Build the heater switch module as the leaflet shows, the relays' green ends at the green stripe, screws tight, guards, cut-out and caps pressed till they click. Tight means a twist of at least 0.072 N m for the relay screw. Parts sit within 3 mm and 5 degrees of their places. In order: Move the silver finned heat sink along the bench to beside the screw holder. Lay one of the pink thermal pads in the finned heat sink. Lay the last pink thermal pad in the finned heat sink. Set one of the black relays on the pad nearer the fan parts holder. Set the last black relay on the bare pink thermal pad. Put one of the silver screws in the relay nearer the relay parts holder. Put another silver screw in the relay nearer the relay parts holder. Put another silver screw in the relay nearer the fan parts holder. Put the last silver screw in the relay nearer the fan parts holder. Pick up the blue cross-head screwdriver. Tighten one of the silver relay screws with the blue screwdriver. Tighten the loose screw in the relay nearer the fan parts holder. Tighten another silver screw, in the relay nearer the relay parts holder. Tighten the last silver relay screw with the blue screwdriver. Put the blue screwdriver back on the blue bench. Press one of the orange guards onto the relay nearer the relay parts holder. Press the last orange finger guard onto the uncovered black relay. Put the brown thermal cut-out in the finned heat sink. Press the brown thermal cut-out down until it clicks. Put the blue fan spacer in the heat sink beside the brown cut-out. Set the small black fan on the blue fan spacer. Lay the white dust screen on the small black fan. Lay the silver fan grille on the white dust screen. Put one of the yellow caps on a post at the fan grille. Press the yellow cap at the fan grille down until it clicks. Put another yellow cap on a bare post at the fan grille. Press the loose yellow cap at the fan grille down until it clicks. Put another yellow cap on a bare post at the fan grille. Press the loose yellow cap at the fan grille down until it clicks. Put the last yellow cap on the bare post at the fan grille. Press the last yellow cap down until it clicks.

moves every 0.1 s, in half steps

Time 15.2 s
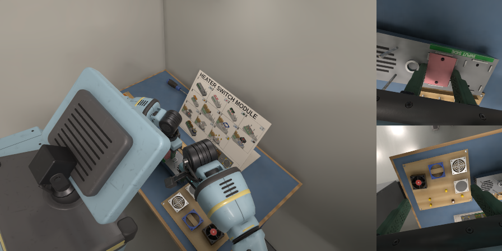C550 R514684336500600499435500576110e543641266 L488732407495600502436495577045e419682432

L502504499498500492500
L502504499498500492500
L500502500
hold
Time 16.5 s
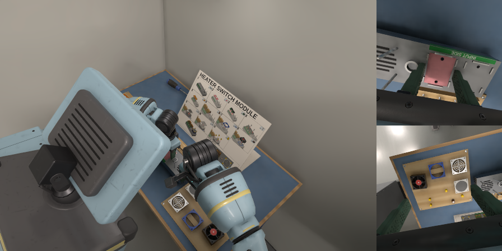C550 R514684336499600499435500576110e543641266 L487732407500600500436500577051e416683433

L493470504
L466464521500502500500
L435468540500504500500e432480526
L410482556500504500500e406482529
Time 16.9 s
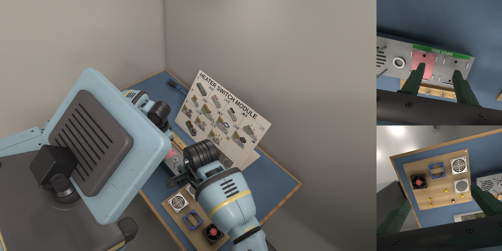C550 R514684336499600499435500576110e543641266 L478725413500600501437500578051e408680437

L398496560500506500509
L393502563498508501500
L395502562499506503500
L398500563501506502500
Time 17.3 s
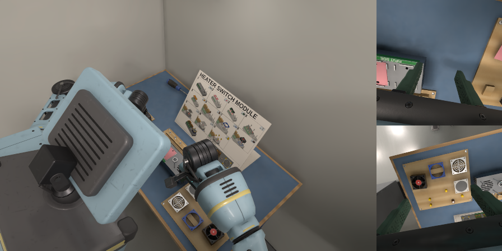C550 R514684336499600499435500576110e543641266 L457725424500600500440500580060e383678440

L398502563500506500500
L396502564500506500500
L397504561501506502500
L404508557501506502500
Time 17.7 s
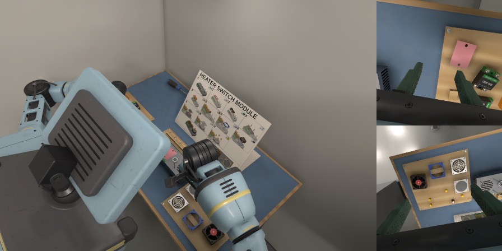C550 R514684336499600499435500576110e543641266 L432726439500600500445500583060e358676436

L418518550500506500500
L453528530
L483532511
L498520501
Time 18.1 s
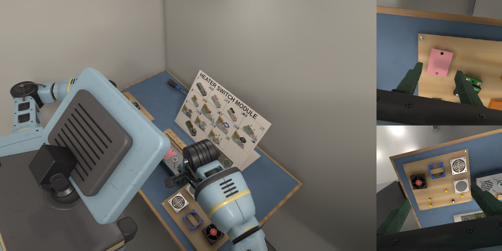C550 R514684336499600499435500576110e543641266 L423732445500600500447500585060e347675432

hold
L500500500
hold
L502502499
L502516499
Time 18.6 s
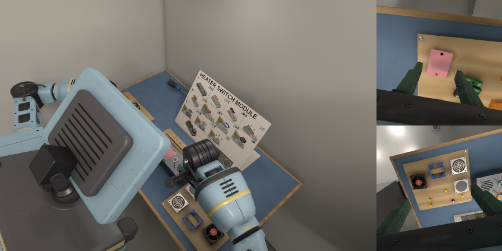C550 R514684336500600499435500576110e543641266 L423732445500600500447500585060e347675432

L500528500
L501534502
L500532500
L500520500
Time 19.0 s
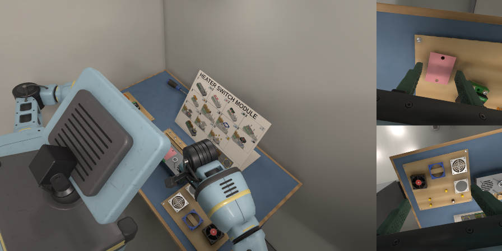C550 R514684336500600499435500576110e543641266 L423739445500600500447500585060e348677432

hold
hold
hold
L500500500500500500483
hold
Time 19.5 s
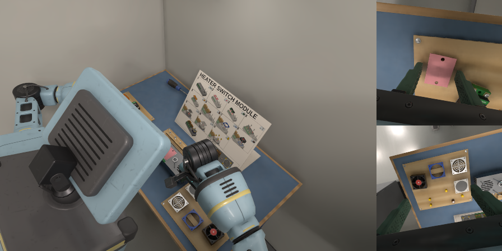C550 R514684336500600499435500576110e543641266 L423740445500600500447500585054e348677432

hold
hold
L500492500
L502478499e501486502
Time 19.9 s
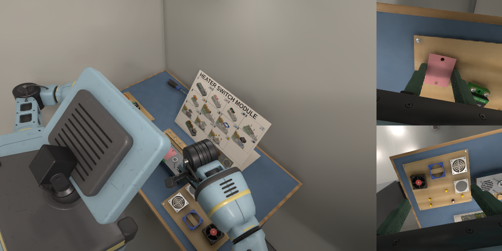C550 R514684336500600499435500576110e543641266 L423738445500600500447500585045e348677432

L520464491500498500500e516492507
L551458477500496500500e545500519
L576464460498494501500
L596474454500494500500
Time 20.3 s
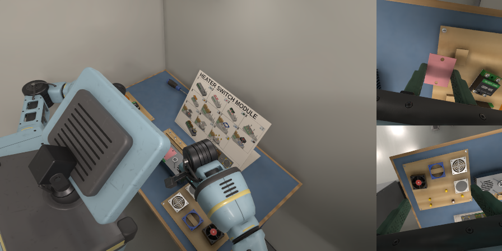C550 R514684336500600499435500576110e543641266 L436730439500600500444500583045e356676436

L605482449500494500500
L606484448500492500500
L606484448500492500500e616502512
L605484447500492500500
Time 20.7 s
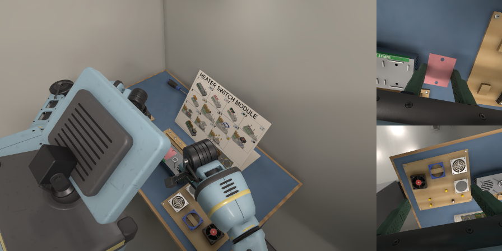C550 R514684336500600499435500576110e543641266 L456727429500600500440500580045e380679440

L602488449500492500500
L593496453500494500500
L570506466500496500500
L534522483
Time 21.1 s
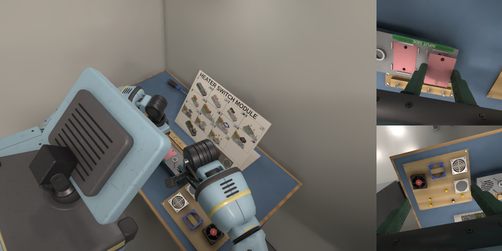C550 R514684336500600499435500576110e543641266 L477727419499600500436499577045e402680438

L509524495
L500514500
hold
hold
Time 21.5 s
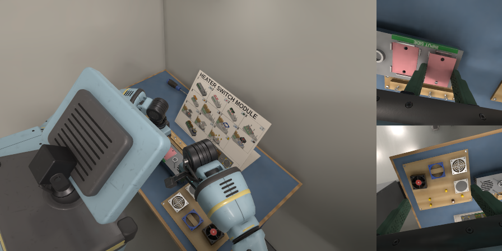C550 R514684336500600499435500576110e543641266 L477729419499600500436499577045e403681438

hold
L498502501502500504500
L496506500505500509500
L497508499504500511500
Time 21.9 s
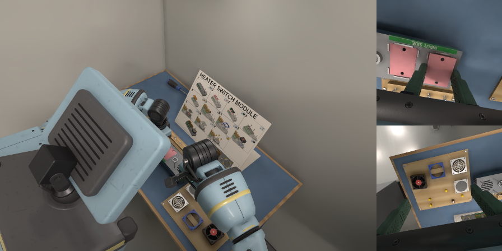C550 R514684336500600499435500576110e543641266 L476730419495600502436495577045e405681437

L497508499503500510500
L499508498501500506500
L500510500
L504506500
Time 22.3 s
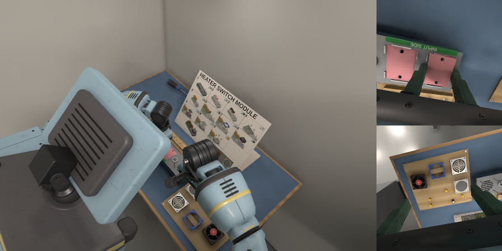C550 R514684336500600499435500576110e543641266 L476732419491600503436492577045e407682436

L507502501
L507502501501500497500
L504504500499500494500
L502504499498500492500
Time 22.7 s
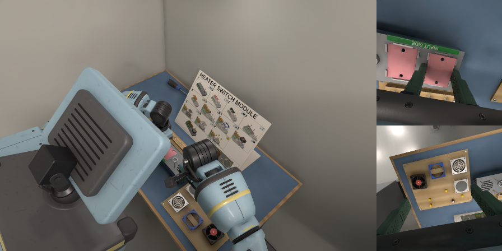C550 R514684336500600499435500576110e543641266 L477732419494600502436494577045e407682437

L502504499498500492500
L502504499498500492500
L502504499499500494500
L499502498e490496503
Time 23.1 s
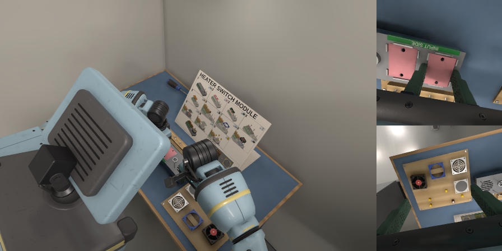C550 R514684336500600499435500576110e543641266 L477733419499600501436498577045e404683437

L497502499e496492502
hold
hold
hold
L499502498500500500506
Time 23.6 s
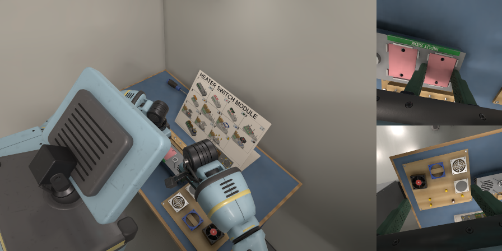C550 R514684336499600499435500576110e543641266 L477733419499600501436499577045e403682438

hold
L500502500
hold
L498494501
L498478501
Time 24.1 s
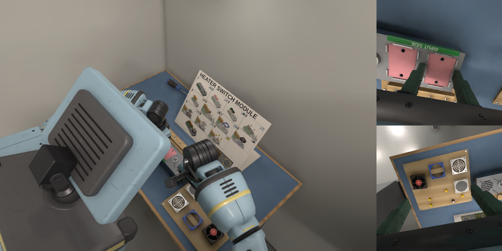C550 R514684336499600499435500576110e543641266 L477732419499600501436499577051e403682438

L484464516500502500500
L458462539500506500500
L433474562500510500500
L418488575500514500500
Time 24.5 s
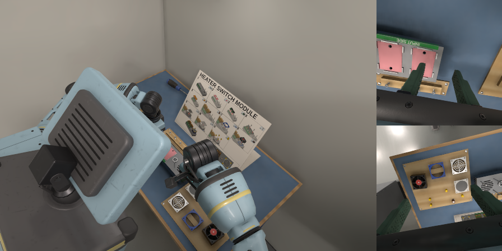C550 R514684336499600499435500576110e543641266 L468725427499600501439499579051e394678440

L414496579500514500509
L412498580500514500500e402488499
L412500580500514500500e410486495
L410500581500514500500e419488490
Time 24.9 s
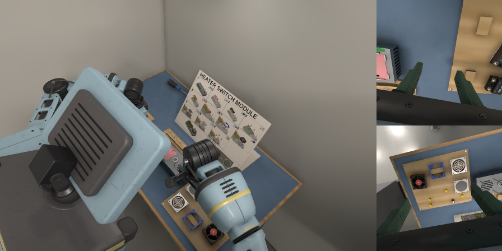C550 R514684336499600499435500576110e543641266 L452725442500600501447499585060e373676440

L410500581498514501500
L411498583500516500500
L415504578500514500500
L424510569500512500500
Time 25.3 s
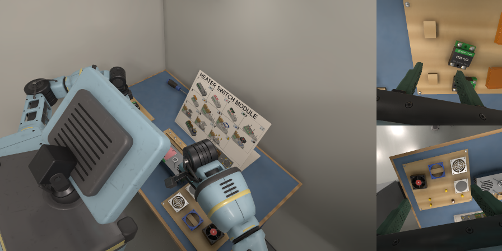C550 R514684336499600499435500576110e543641266 L430725461500600500458500591060e357675436

L444522551501510502500
L472532524
L494528506
hold
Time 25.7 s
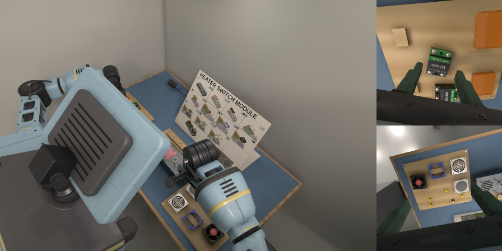C550 R514684336499600499435500576110e543641266 L422730468500600500462500592060e353676435

hold
hold
L502500499
L502510499
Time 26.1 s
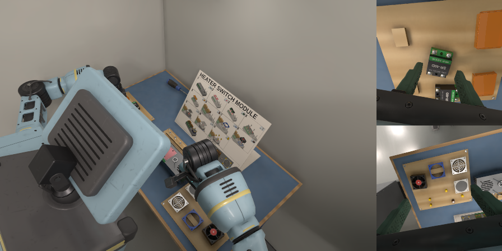C550 R514684336500600499435500576110e543641266 L422731468500600500462500592060e353676435

L502524499
L500536500
L499538498
L500530500
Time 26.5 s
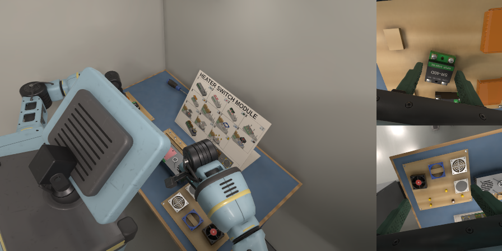C550 R514684336500600499435500576110e543641266 L422738468499600500462500592060e353677435

L500514500
hold
hold
L500500500500500500460
L500500500500500500460
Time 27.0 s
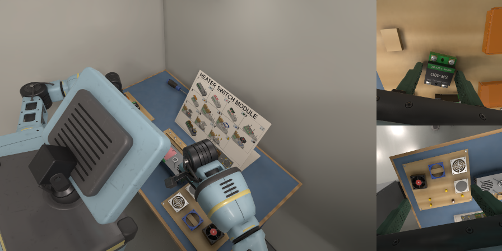C550 R514684336500600499435500576110e543641266 L422739468500600500462500592054e354678435

L500500500500500500460
L500500500500500500490
L500492500500500500490
L501476497500500500490
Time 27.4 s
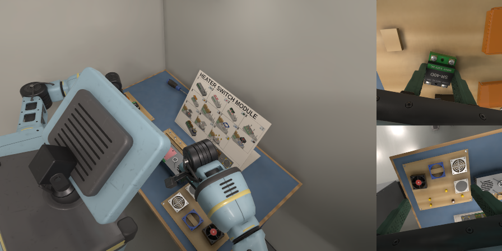C550 R514684336500600499435500576110e543641266 L422738468499600500462500592044e354678435

L518462483500498500500
L544456460500494500500e524488510
L568464437500490500500
L583476423500488500500
